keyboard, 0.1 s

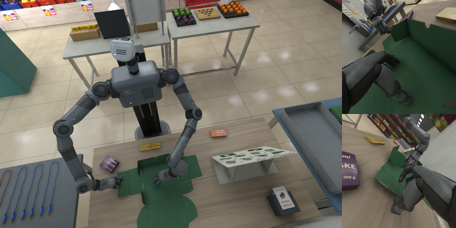R -398 1164 218, 28 96 -3, 93 -27 24, 27, tips 18 17 108, 27 76 109, 6 44 75, -13 40 67. L -89 1179 260, -2 100 -3, 97 3 24, 96, tips 17 12 122, 29 -106 123, 6 -107 125, -18 -107 121. Base. Camera 1975, -3 83 55, 100 4 0

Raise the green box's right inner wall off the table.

R> d2 f5 L> x9
